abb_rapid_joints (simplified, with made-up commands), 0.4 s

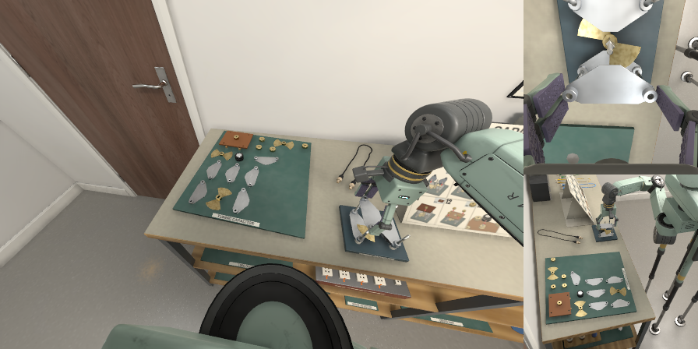R joints 106 104 -68 126 -66 98 -64, 500 -223 107, 0 0 -100, -100 2 0, 96. Torso joints 587. Base. Camera 234 12 495, 67 10 -74, 15 -99 0
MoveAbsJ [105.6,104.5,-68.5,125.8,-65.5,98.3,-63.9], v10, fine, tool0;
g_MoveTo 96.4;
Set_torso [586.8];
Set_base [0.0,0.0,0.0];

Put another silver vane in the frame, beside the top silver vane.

MoveAbsJ [105.5,104.0,-69.1,126.0,-66.2,98.0,-64.2], v10, fine, tool0;
g_MoveTo 87.5;
Set_base [-0.1,-0.1,0.0];
